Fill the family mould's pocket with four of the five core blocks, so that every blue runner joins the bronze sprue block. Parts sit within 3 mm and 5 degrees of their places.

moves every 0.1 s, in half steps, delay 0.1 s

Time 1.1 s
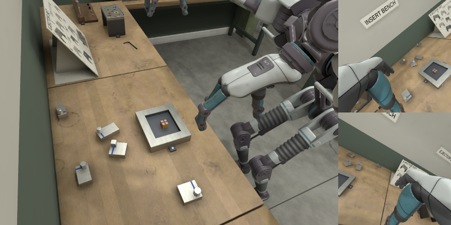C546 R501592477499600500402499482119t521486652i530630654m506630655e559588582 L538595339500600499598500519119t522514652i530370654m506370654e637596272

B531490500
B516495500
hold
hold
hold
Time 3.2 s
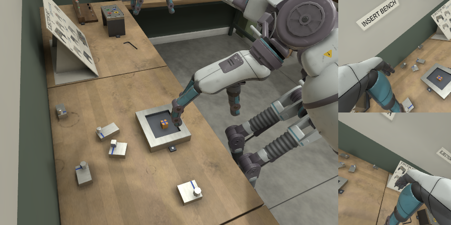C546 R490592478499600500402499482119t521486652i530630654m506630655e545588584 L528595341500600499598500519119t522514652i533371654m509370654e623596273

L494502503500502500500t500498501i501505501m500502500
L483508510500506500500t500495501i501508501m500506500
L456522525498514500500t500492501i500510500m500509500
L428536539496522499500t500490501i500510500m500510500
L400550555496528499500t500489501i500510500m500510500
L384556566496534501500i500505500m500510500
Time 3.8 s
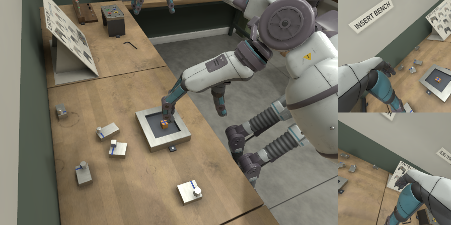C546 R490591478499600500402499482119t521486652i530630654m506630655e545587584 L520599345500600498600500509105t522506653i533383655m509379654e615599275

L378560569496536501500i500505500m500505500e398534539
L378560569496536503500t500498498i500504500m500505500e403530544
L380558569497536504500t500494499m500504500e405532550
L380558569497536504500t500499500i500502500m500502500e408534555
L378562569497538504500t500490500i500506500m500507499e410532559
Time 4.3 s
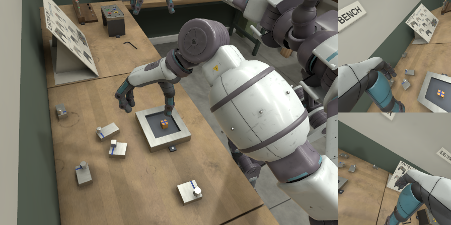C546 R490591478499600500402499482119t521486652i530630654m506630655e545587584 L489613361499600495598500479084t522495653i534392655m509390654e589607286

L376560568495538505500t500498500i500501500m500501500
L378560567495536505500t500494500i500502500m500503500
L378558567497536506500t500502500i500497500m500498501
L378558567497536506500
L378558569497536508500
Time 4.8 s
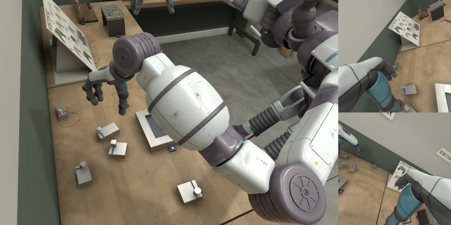C546 R490592478499600500402499482119t521486652i530630654m506630655e545588584 L458628378496600492586500448075t522489654i534395655m509394654e565615303

L378560569497536508500e421514597
L378560567497536508500e421508607
L379558565497536506500e422502621
L383556565499536506500e424500635
L393550559499532506500e434488635
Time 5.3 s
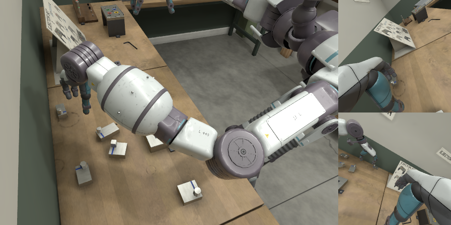C546 R490591478499600500402499482119t521486652i530630654m506630655e545587584 L426643395490599492565501424078t522491654i534393655m509393655e543618331

L411540549499526508500
L442524531497518506500
L470514514
L488502502499502504500
hold
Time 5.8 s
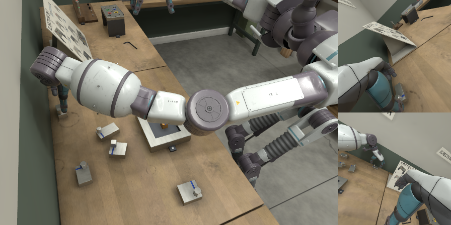C546 R490592479499600500402499482119t521486652i530630654m506630655e545587584 L407653406487599494548501412078t522491654i534393655m509392655e531614358

hold
hold
L496508499
L492518497
L490530497498500500500
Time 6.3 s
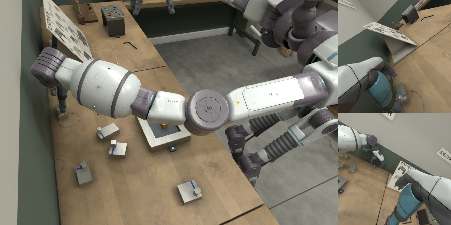C546 R490592478499600500402499482119t521486652i530630654m506630655e545588584 L406653406485599495548502412078t522491654i534393655m509392655e531614359

L490536497
L492538497
L496536499
L500528500
L500520500
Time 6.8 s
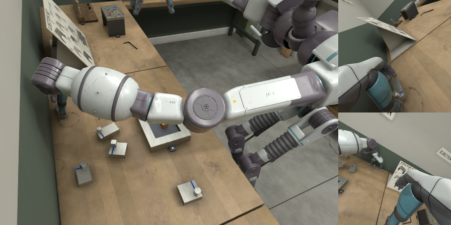C546 R490592478499600500402499482119t521486652i530630654m506630655e545588584 L404662405485599494548502412078t522491654i534393655m509392655e530616362

L500510500
hold
hold
hold
Lt500497500i500503500m500504500
Lt500496500i500505500m500505500
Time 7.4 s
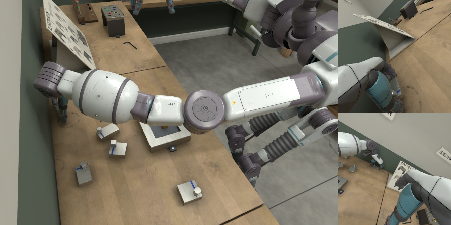C546 R490592478499600500402499482119t521486652i530630654m506630655e545588584 L404665405485599494548501412078t522491654i534393655m509392655e530618363

Lt500496500i500505500m500505500
Lt500496500i500505500m500505500
Lt499496500i500505500m500505500
Li500505500m500506500
Lt500496500i500501500m500500499
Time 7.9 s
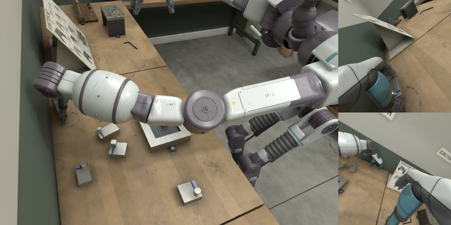C546 R490592478499600500402499482119t521486652i530630654m506630655e545588584 L404665405485599494548502412065t522486654i533400655m509400655e530618363

Lt500496500i500499500
Lt500501500i500501500m500501500
Lt500491499i500506499m500507499
Lt501481497i499511499m500512498
Lt502473495i499514498m500514496
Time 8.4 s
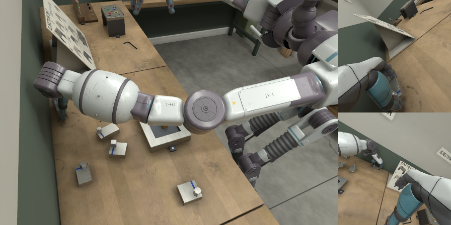C546 R490592478499600500402499482119t521486652i530630654m506630655e545588584 L404665405485599494548502412060t521483653i534402655m509402655e530618363

L500496500m500513497
L502490500t502473495i499515498m500515497
L510472499500492500500
L525446497500480500500
L543434494500466500500
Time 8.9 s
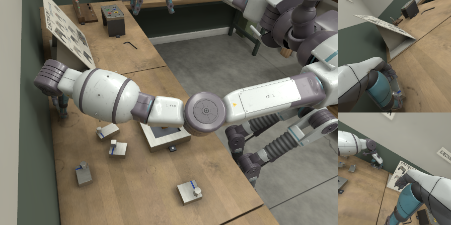C546 R489592478499600500402499482119t521486652i530630654m506630655e545588584 L405662405486599493551501414057t522482653i534404654m509404655e531618361

L562434490502454500500
L572446489502446500500
L578462490502440500500
L584480491502434500500
L590492490502430498500
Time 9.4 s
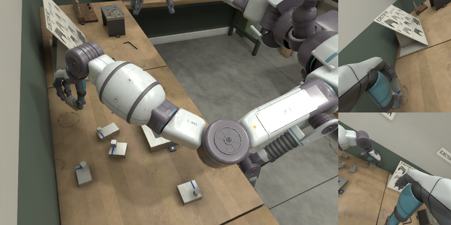C546 R490592478499600499402499482119t521486652i530630654m506630655e545588584 L422649402489599487583502445057t522482653i534404654m510404655e541620336

L594494488500426498500
L594494488500424498500
L594496488500424498500
L595500486500424498500e502506498
L595498486499424496500e497504506
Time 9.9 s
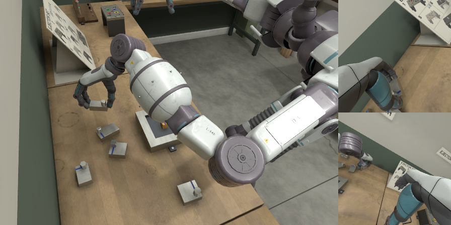C546 R490592478499600500402499482119t521486652i530630654m506630655e545588584 L447648399498599485600503507057t522482653i534404654m510404655e548623325

L595496486499424496500e490494513
L592496488499424496500e487466508
L582496491499432496500e484422498
L570494491499442496500e485376490
L562494490499450496500e489356492
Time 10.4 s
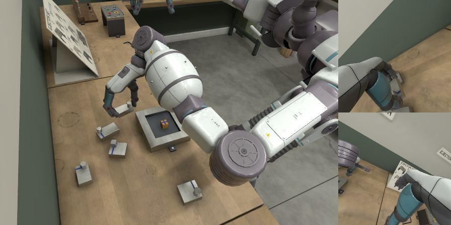C546 R490592478499600500402499482119t521486652i530630654m506630655e545587584 L470649396507599488576502565057t522482653i534404654m510404655e547618325

L566494487499446496500e494346499
L577494484501438496500e499352508
Re498500500 L585492483501430496500e502364516
L591490482501426496500e508382517
L595492482501422494500e510408513
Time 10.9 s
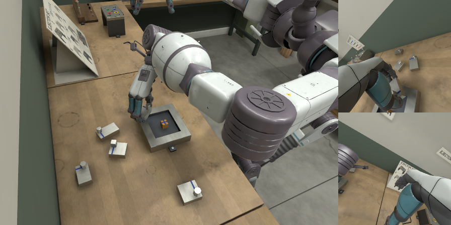C546 R490592478499600500402499482119t521486652i530630654m506630655e545588584 L489649392512599494533502594057t522482653i534404654m510404655e547583324

L595494482501422494500e515422508
L589492483501426496500e522418505
L583494485501434496500e526422501
L564496490501448496500e523424511
L539502495501468496500e514424528
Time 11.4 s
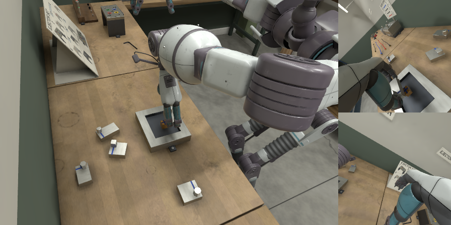C546 R490592478499600500402499482119t521486652i530630654m506630655e545588584 L512649388513599503472501596057t522482653i534404654m510404655e552562324

L516504498501484496500e508436531
L504502501e503464521
L500502502e499490510
hold
L498496500
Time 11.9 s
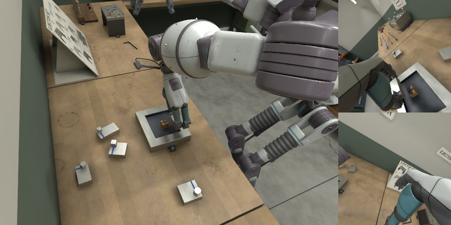C546 R490592478499600500402499482119t521486652i530630654m506630655e545588584 L516651388515599505462501593057t522482653i534404654m510404655e554550328

L500496500500498500500
hold
hold
L496504503500502498500
L493510505501502496500
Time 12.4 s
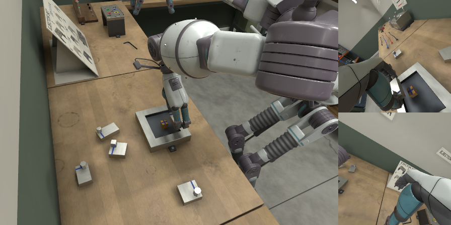C546 R490592478499600500402499482119t521486652i530630654m506630655e545588584 L516651388515599505461501592057t522482653i534404654m510404655e554550329

L492512503
L492510501
L492508499
L494506497
L496506497
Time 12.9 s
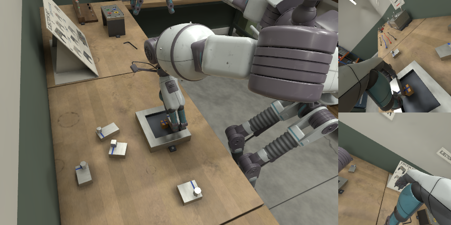C546 R490592478499600500402499482119t521486652i530630654m506630655e545588584 L514654389517598505462502592057t522482653i534404654m510404655e552553330

L500510498
L503512496
L505512495
L503506494
hold
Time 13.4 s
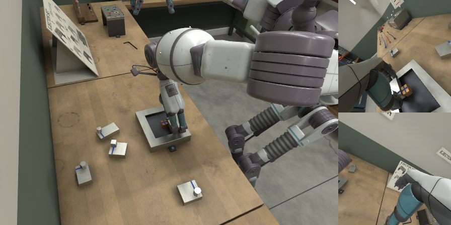C546 R490592478499600500402499482119t521486652i530630654m506630655e545588584 L514657388517598505462502592057t522482653i534404654m510404655e552554329

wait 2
L500500500t501479497i499510499m499511497
L502498500t500493499i500503499m500504499
L502496500t500501500i500499500m500499500
L500496500
L498494500i500499500m500499500
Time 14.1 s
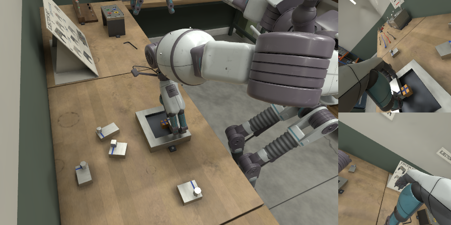C546 R490592478499600500402499482119t521486652i530630654m506630655e545588584 L515657388517598505462502592060t522484653i534403654m509403655e552555329

L500496500t500501500i500499500
Lt500503500i500497500m500496500
Lt500506500i500494500m500493500
Lt500508500i500491500m500491500
Lt500507500i500492500m500492500
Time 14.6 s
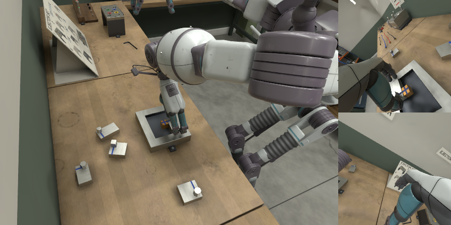C546 R490592478499600500402499482119t521486652i530630654m506630655e545588584 L514657387517598505462502592066t522486653i534399654m509399655e552554329

hold
hold
L500494502t500496500i500504500m499504500
L500486502t500495500i500503500m499502500
L500470500t500487499i499506500m500506499
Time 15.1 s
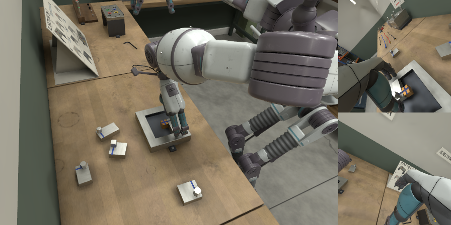C546 R490592478499600500402499482119t521486652i530630654m506630655e545588584 L514656388517598505462502592079t522492653i534393654m509392655e552554329

L498458498500502500500t500498500i500502500m500502500
L493456495500510502500t500495500i500504500m500504500e516468500
L483464492500522502500t500504500i500499500m500500501
L466478485499540504500m500499500
L453492478499556504500m500499500
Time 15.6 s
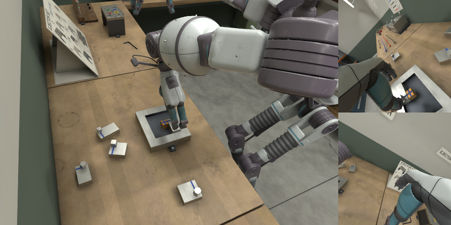C546 R490592478499600500402499482119t521486652i530630654m506630655e545588584 L513647387516599504469501595066t522484653i534398654m509397655e555548329

L445500473499566506500
L442500468501570506500e524494473
L440502468501572508500e531494464
L441504470503574508500e536520442
L441508470503574508500e538546424
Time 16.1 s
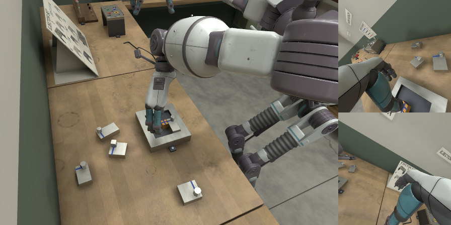C546 R490592478499600500402499482119t521486652i530630654m506630655e545588584 L499646380512599496524501597070t522487653i534396654m509396655e560547323

L440512466505574507500e546562413
L440514466507574507500e549570416
L440516466507572505500e555560420
L440512466507572505500e557546431
L440512466507572505500e556536441
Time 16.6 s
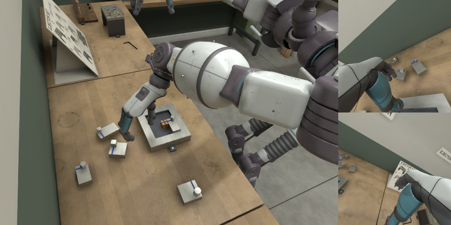C546 R490592478499600500402499482119t521486652i530630654m506630655e545588584 L483649372506600495578499563070t522487653i534396654m509396655e570561305

L442514468509572505500e549538450
L442512468510570503500e539532461
L449512471508558503500
L463512477506544503500
L477508489506526503500
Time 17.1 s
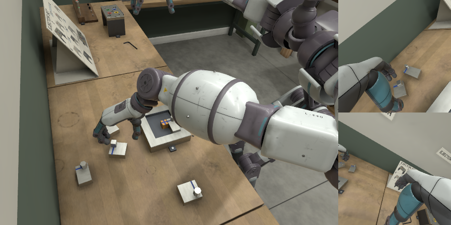C546 R490592478499600500402499482119t521486652i530630654m506630655e545588584 L469652364502600498600498508070t522487653i534396654m509396655e580568295

L489502494504512503500
hold
hold
hold
hold
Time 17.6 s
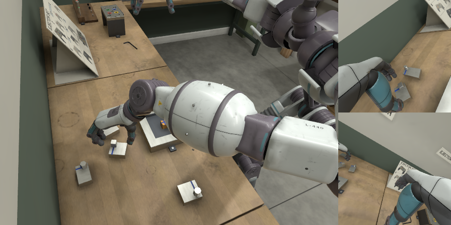C546 R490592478499600500402499482119t521486652i530630654m506630655e545588584 L466653362501600500600499495070t522487653i534396654m509396655e581571293

L502518502
L504534503500502498500
L506548503e492516501
L502548502e492512503
L502542502
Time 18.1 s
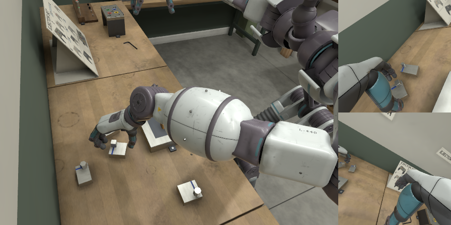C546 R490591478499600500402499482119t521486652i530630654m506630655e545588584 L466659363502600500600498495070t522487653i534396654m509396655e580573293

L502530500
L500510500
hold
L500500500
hold
Lt500497500i500502500m500502500
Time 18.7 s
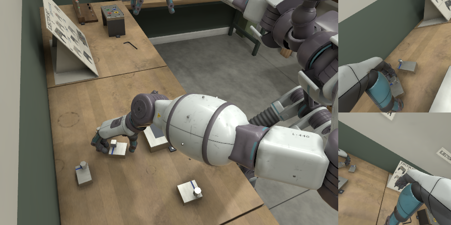C546 R490592478499600500402499482119t521486652i530630654m506630655e544588584 L467665363501600500600498495070t522487653i534396654m509396655e579576294

Lt500494500i500505500m500505500
Li500505500m500505500
Lt500495500i500505500m500505500
Lt500496500i500505500m500505500
Li500505500m500505500
Lt500497500i500505500m500505500
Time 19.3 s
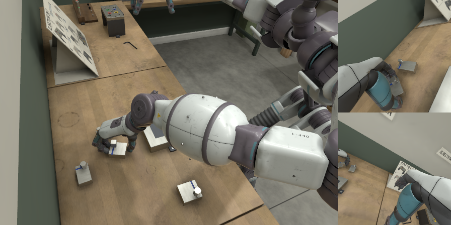C546 R490592478499600500402499482119t521486652i530630654m506630655e544588584 L467665363502600500600498495056t522480653i533403654m509403655e579576294

Lt500497500i500499500m500500499
Lt500496500i500501500m500502499
Lt501486498i499507499m500507498
Lt501477495i499513498m500512497
Lt502475495i499513498m500513497
Lt502474495i499514498m499514497
L500494500
L502486502t502474494
L509464509500496500500
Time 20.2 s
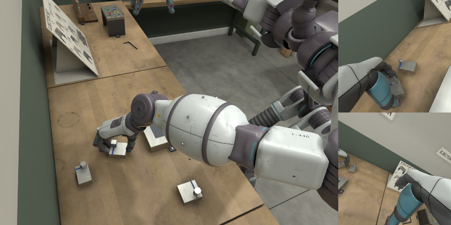C546 R490592478499600500402499482119t521486652i530630654m506630655e544588584 L467665363502600500600498495049t522477653i533407655m509407654e579576294

L521440523500492500500e510472499
L544420548500484500500e512454504
L570412570500478500500e507448511
L587424590500472500500e498450518
L596444599500470500500e484452528
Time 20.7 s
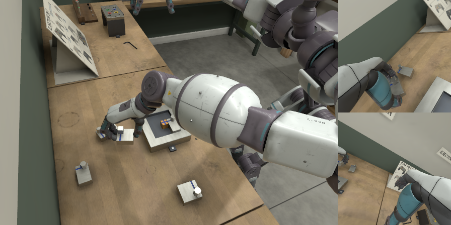C546 R490592478499600500402499482119t521486652i530630654m506630655e545588584 L475651371501600500600499505049t522477653i533407655m509407655e581568294

L600472602498468500500e467458538
L596488599498468498500e453462548
L585502588500472498500e448468556
L571514572500476498500e449480554
L548524547498484498500e456494543
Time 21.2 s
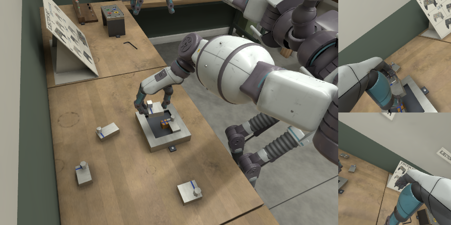C546 R490592478499600500402499482119t521486652i530630654m506630655e545588584 L498644395500600501595500531049t522477653i533407655m509407655e573559303

L525532525498492498500e468506526
L509528509e482510512
L504518503e491510505
Le498502502
L500500500
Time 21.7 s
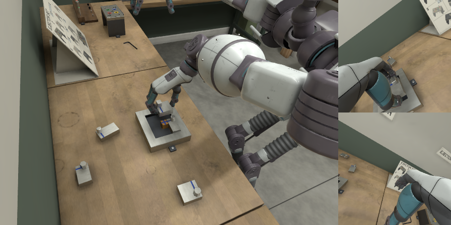C546 R490592478499600500402499482119t521486652i530630654m506630655e545588584 L505650402501600500592499539049t522477653i533407655m509407655e566559309

L500496500
hold
Lt500474494i499514497
L500502498
L503508496502502500500
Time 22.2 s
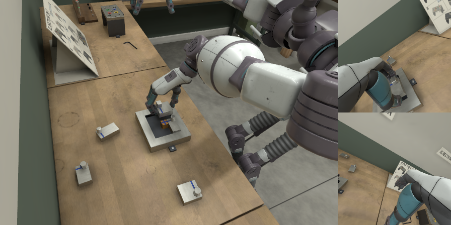C546 R490592478499600500402499482119t521486652i530630654m506630655e545588584 L505651402501600500592499538049t522477653i533407655m509407655e566560309

L503510494
L501508492
L501506492
L503506492
L503508496e500502502
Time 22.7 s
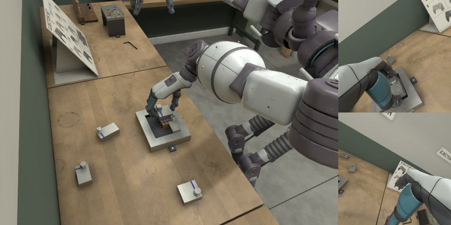C546 R490592478499600500402499482119t521486652i530630654m506630655e545588584 L505654400501600501593499538049t521477653i533407655m509407655e567562307

L502510498e497502504
L504514503e493504507
L507514505
L505510505
hold
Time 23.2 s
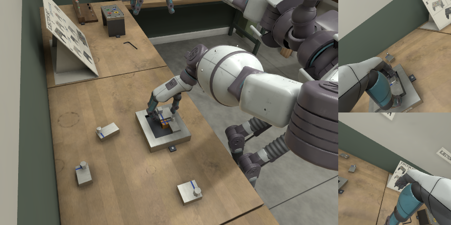C546 R490592478499600500402499482119t521486652i530630654m506630655e545588584 L506658401501600501593499538049t521477653i533407655m509407655e566563308

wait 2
L502502502t501487498i499507499m500507498
L502500502t501500500i500501500m500501500
Lt500501500i500499500m500499500
L502498500
L502498500t500501500i500499500
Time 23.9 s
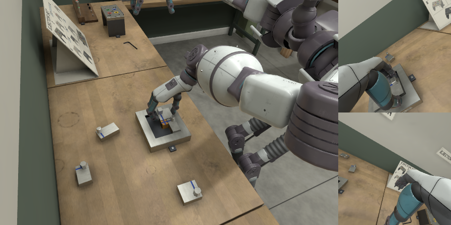C546 R490592478499600500402499482119t521486652i530630654m506630655e545588584 L506658401501600501593498538052t521478653i533405655m509405655e566564308

Lm500499500
Lt500505500i500496500m500496500
Lt500507500i500493500m500493499
Lt500505500i500495500m500496499
Li500499500
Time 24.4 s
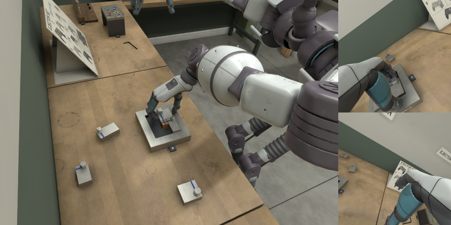C546 R490592478499600500402499482119t521486652i530630654m506630655e545588584 L506658401501600501593499538064t521483653i534399655m509399655e566564308

L500498500t500502500
L500494500t500505500i500497500m500496500
L500486500t500508500i500493500m500493500
L500470500t500510500i500490500m500490500
L498454500t500509500i500491500m500491500e514472500
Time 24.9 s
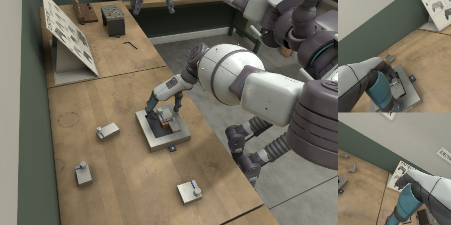C546 R490592478499600500402499482119t521486652i530630654m506630655e545588584 L506656401501600501593499538077t521491653i534393655m509393654e566563307

L490452497500498500500
L475458491500496500500
L442476480498490500500e495492507
L409490468498484500500e484498514
L384500461500480500500e475504521
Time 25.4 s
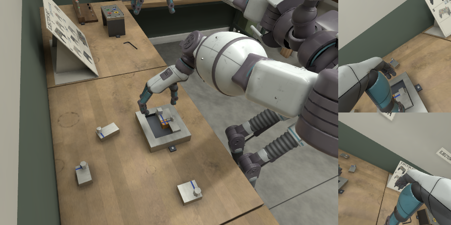C546 R490591478499600500402499482119t521486652i530630654m506630655e545588584 L498646398501600500591499542091t521498653i534386655m509386654e568558308

L373502455500480500500e468510528
L369506453500478502500e461516533
L371512455500478502500e457518539
L384522459499480504500
L401530467497484504500
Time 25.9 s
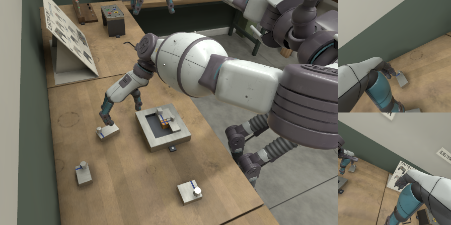C546 R490591478499600500402499482119t521486652i530630654m506630655e545588584 L466648386502600501581498558091t521498653i534386655m509386654e560561315

L436528478497490504500
L465518487
L489508494499498504500
hold
hold
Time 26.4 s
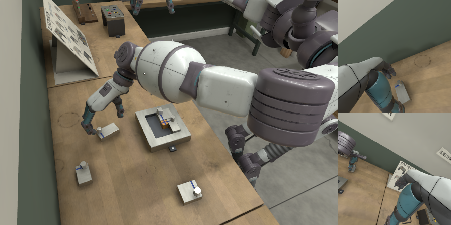C546 R490592478499600500402499482119t521486652i530630654m506630655e545588584 L454653382501600500577499564091t521498653i534386655m509386654e554566320

hold
L498518502e495502505
L496534503500500498500e491508509
L496548503
L496548501
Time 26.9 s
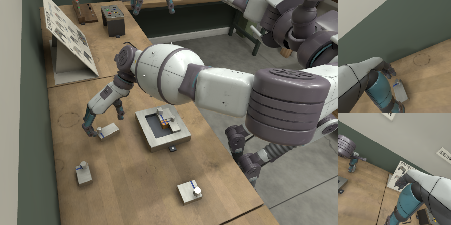C546 R490592478499600500402499482119t521486652i530630654m506630655e545588584 L454657383501600501577499563091t521498653i534386655m509386654e553567321

L500542500
L500530500
L500514500
hold
hold
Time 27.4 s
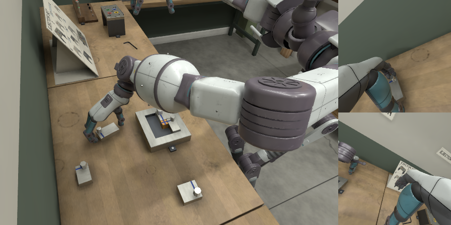C546 R490592478499600500402499482119t521486652i530630654m506630655e545588584 L454665382501600500577499564091t521498653i534386655m509386654e551572321

hold
Lt501497500m500502500
Lt501494500i500504500m500505500
Lt500494500m500505500
Lt500495500i500504500m500505500
Lt500495500i500504500m500505500
Lt500495500i500504500m500505500
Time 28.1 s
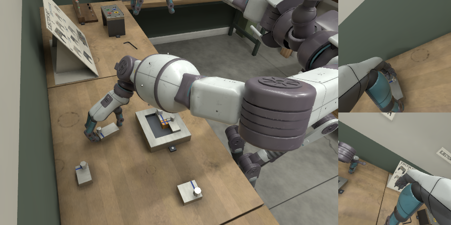C546 R490592478499600500402499482119t521486652i530630654m506630655e545588584 L454665383501600500577499564079t522491653i534391655m509392654e551572321

Lt500496500i500504500m500505500
Lt500501500i500504500m501500500
Lt500501500i500504500m500499500
Lt500496500i500501500m500502500
Lt501484499i500505500m500508499
Lt501474497i499510499m500512498
Lt501472497i499512499m500513498
L500494500t501471496i499514499m499515498
